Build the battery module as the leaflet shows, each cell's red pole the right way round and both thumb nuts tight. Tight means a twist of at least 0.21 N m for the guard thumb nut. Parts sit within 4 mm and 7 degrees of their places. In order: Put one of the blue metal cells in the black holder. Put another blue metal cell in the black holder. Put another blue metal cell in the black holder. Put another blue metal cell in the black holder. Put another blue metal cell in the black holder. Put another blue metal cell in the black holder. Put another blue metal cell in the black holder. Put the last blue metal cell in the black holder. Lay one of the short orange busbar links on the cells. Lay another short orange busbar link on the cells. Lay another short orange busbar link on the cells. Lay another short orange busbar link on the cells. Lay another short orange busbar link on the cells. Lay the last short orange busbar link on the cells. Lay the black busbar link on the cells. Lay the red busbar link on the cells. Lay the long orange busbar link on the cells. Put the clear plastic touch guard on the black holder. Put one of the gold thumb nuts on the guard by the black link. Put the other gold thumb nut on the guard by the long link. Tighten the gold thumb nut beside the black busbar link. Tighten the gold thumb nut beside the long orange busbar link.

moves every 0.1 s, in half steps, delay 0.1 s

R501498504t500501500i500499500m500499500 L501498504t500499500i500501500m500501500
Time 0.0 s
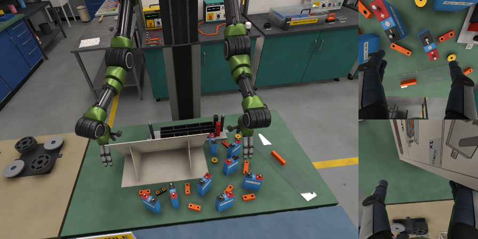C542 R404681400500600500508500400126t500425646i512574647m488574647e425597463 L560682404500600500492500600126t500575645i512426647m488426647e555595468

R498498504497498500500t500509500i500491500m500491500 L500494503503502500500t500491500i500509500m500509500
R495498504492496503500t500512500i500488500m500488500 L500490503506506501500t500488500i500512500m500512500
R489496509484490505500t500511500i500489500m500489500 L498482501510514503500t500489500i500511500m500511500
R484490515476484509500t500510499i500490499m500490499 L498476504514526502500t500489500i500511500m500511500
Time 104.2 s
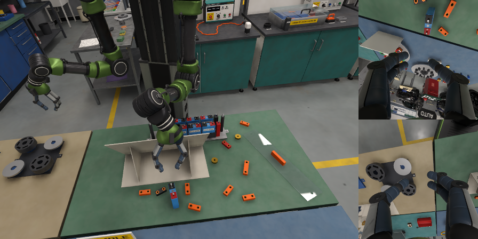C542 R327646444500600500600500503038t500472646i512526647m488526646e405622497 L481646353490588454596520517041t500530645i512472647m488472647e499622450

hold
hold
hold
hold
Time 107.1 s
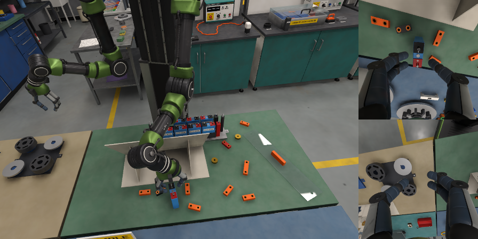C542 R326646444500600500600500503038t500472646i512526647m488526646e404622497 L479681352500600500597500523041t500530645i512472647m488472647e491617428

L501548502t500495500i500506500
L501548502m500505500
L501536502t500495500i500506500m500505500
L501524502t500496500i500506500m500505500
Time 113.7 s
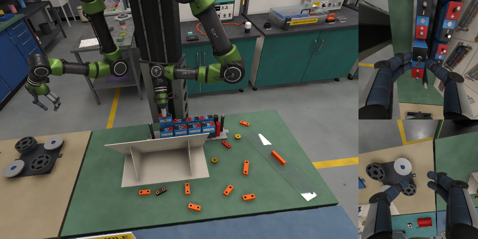C542 R326646444500600500600500503038t500472646i512526647m488526646e404622497 L467675450500600502510502401020t500519644i512483646m488483646e549610449

hold
L500502503
L500506503
L498510501
L500512500
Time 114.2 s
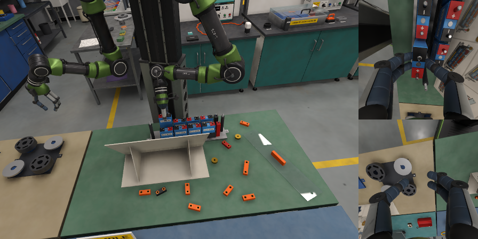C542 R326646444500600500600500503038t500472646i512526647m488526646e404622497 L467676450500600502510502401020t500519644i512483646m488483646e549610449

L500512500
L501510502
L501508502
hold
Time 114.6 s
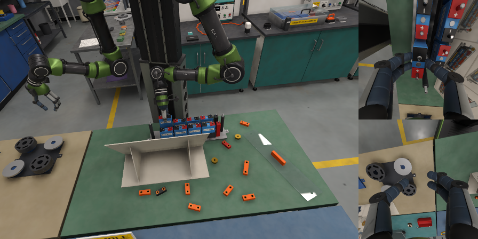C542 R326646444500600500600500503038t500472646i512526647m488526646e404622497 L467678450500600502510502401020t500519644i512483646m488483646e548610450

hold
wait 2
L500504503
L500512503
L500524503
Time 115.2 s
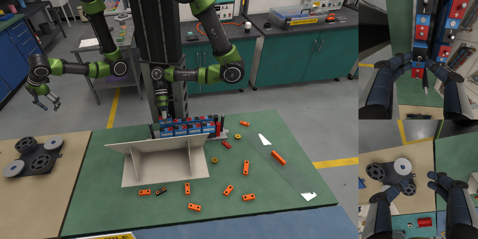C542 R326646444500600500600500503038t500472646i512526647m488526646e404622497 L467679450500600502510502401020t500519644i512483646m488483646e548610449

L500534500
L500536500
L501534502
L500524503
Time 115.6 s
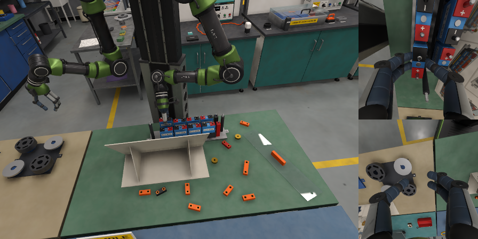C542 R326646444500600500600500503038t500472646i512526647m488526646e404622497 L467684450500600502510502401020t500519644i512483646m488483646e547611450

L500516503t500480492i500519492m500518492
Lt500493498i500507498m500506498
Lt500501500i500499500m500499500
L501498502t500502500i500498500m500498500
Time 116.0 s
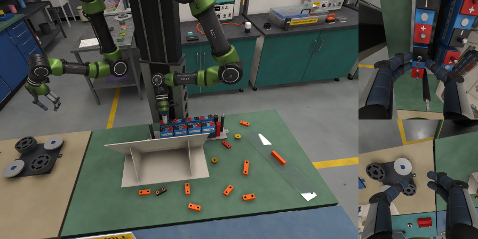C542 R326646444500600500600500503038t500472646i512526647m488526646e404622497 L467687450500600502510502401022t500521645i512482647m488482646e547611450

L501496502t500503500i500497500m500497500
L500488500t500503500i500496500m500496500
L500478500t500504500i500495500m500495500
L502456499498496501500t500502500
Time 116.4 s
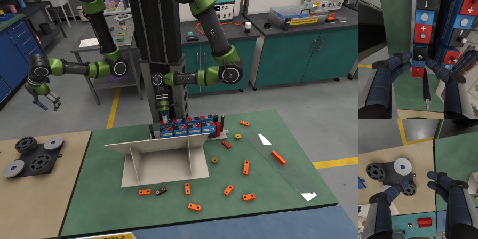C542 R326646444500600500600500503038t500472646i512526647m488526646e404622497 L466686450500600502510502401030t500525645i512478647m488478646e547611450

L503434498497490505500
L503416495496480511500t500500501
L505406491494470518500
L509406485493464523500
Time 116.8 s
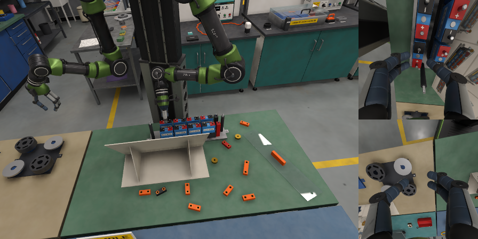C542 R326646444500600500600500503038t500472646i512526647m488526646e404622497 L467675449495600500518501402033t500526645i512475647m488475646e550609449

L511410479491460530500
L515418473488460533500
L515424468486462534500
L516430462483462534500
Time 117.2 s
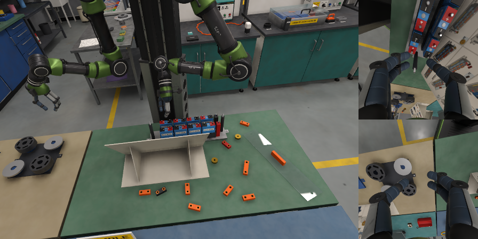C542 R326646444500600500600500503038t500472646i512526647m488526646e404622497 L468662445479598492538500407033t500526646i512475647m488475646e556605446

L518434458483464534500
L518440455480464533500
L519444452476464531500
L519448450475464530500
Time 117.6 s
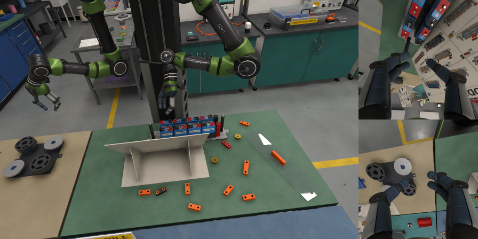C542 R326646444500600500600500503038t500472646i512526647m488526646e404622497 L471652438466591478555500416033t500526646i512475647m488475646e562599441

L519452447475464527500
L520454444476464524500
L520458441476464521500
L522460440475464520500
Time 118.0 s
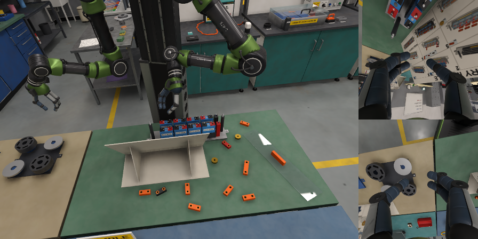C542 R326646444500600500600500503038t500472646i512526647m488526646e404622497 L473645429460582460570499428033t500526646i512475647m488475646e566596440

L520462438472464519500
L522466437472464519500
L521470436472464519500
L521472430476464519500
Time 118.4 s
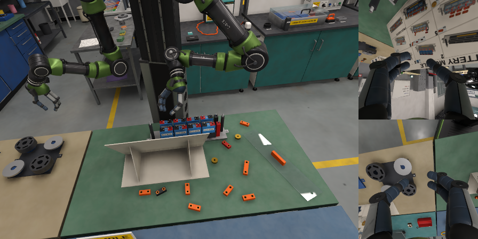C542 R326646444500600500600500503038t500472646i512526647m488526646e404622497 L477639419461571441582498443033t500526646i512475647m488475646e569595449

L523474426481464518500
L525474422488462514500
L525476419494462512500
L526478413499462511500
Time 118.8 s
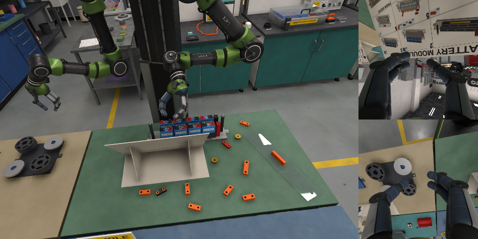C542 R326646444500600500600500503038t500472646i512526647m488526646e404622497 L480635407468564429592501460033t500526646i512475647m488475646e565598475

L527482405504462512500
L529486401510462513500
L531490397515462513500
L533494396521462514500
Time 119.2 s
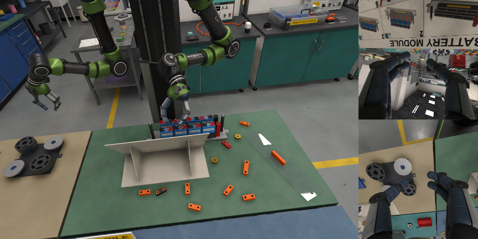C542 R326646445500600500600500503038t500472646i512526647m488526646e404622497 L484633393479565427598509480033t500526646i512475647m488475646e541606495

L533500396524460514500
L533506396525460516500
L534514397526460517500
L533522400528460519500
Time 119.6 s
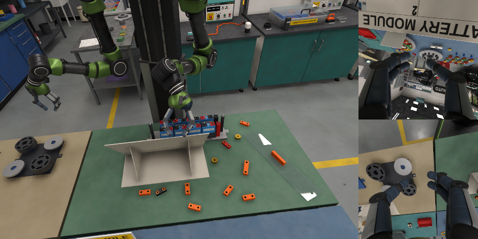C542 R326646444500600500600500503038t500472646i512526647m488526646e404622497 L489634377488573433598518502033t500526646i512475647m488475646e517617486

L533530400526460520500
L533538406526460520500
L531548410526460520500
L529560417524458521500
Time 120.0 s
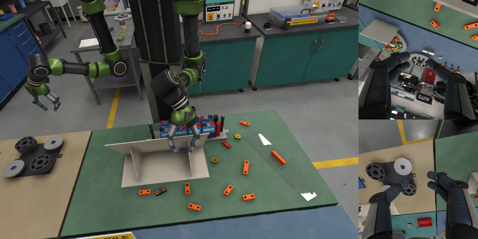C542 R326646444500600500600500503038t500472646i512526647m488526646e404622497 L494640362493581441593526525033t500526646i512475647m488475646e505622467

L526570423520456522500
L524582433517456522500
L523590441513454523500
L519598452514454522500
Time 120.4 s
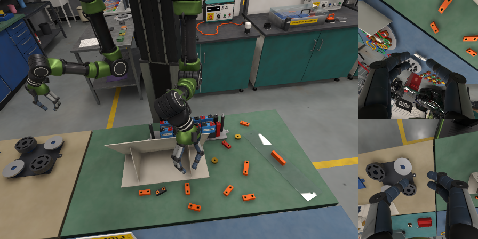C542 R326646444500600500600500503038t500472646i512526647m488526646e404622497 L498652351496586449581533548033t500526646i512475647m488475646e501622452

L515600460517454522500
L511602469520456522500
L509604475523456523500
L509604483526456520500
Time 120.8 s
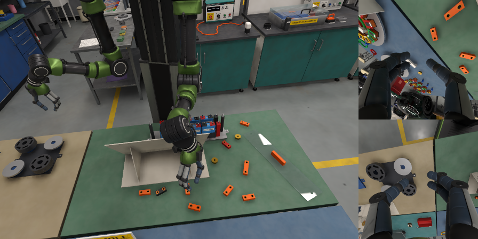C542 R326646444500600500600500503038t500472646i512526647m488526646e404622497 L500668345497590456563536569033t500526646i512475647m488475646e501621442

L506600488528458516500
L504592492531460514500
L502584493536464510500
L502576496537468509500
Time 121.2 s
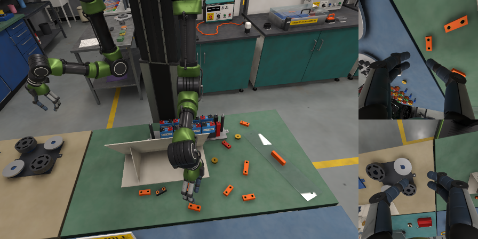C542 R326646444500600500600500503038t500472646i512526647m488526646e404622497 L500683343497595470543528586033t500526646i512475647m488475646e501618431

L502572496539472508500
L502566499534478504500
L502560499525484503500
L501546502
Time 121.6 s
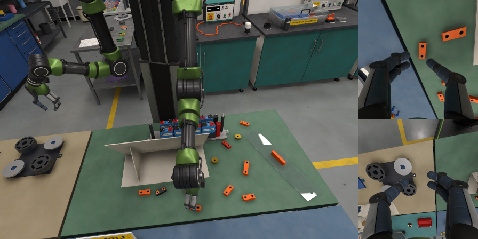C542 R326646444500600500600500503038t500472646i512526647m488526646e405622497 L500695343498599488531512594033t500526646i512475647m488475646e500612415

L501532502
L501516504503498500500
hold
hold
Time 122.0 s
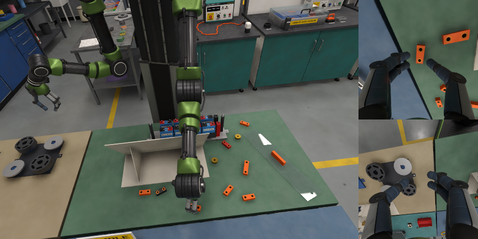C542 R326646444500600500600500503038t500472646i512526647m488526646e405622497 L500699343497600491529509595033t500526646i512475647m488475646e501610411

hold
hold
L501510502500498500500
L500522503t500496500i500505500m500504500
L501538504500496500500t500495500i500506500m500505500
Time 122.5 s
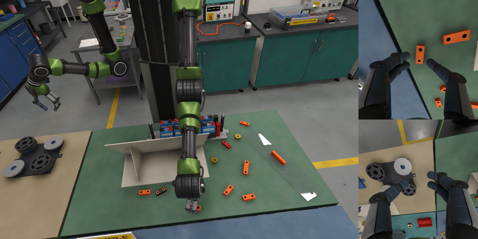C542 R326646444500600500600500503038t500472646i512526647m488526646e405622497 L500700343497600492528509596032t500525646i512476647m488476646e500609410

L501548504t500495500
L501544504t500495500i500506500m500505500
L501534502t500495500i500506500m500505500
Lt500495500i500506500m500505500
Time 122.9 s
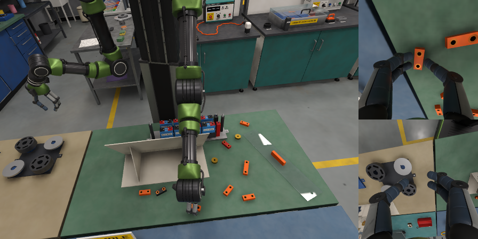C542 R326646444500600500600500503038t500472646i512526647m488526646e405622497 L500707343498600492527509596019t500519646i512483647m488482647e500606406

Lt500499500i500501500m500505500
Lt500497498i500503498m500502499
Lt500490496i500508496m500506497
Lt500485494i500513495m500510496
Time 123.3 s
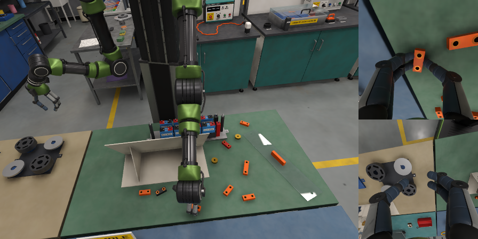C542 R326646444500600500600500503038t500472646i512526647m488526646e405622497 L501708343498600492527509596016t500517645i512484646m488483646e500605404

Lt500484494i500513495m500512496
Lt500485494
L500492503
L500482503497504500500
L500460503494510499500
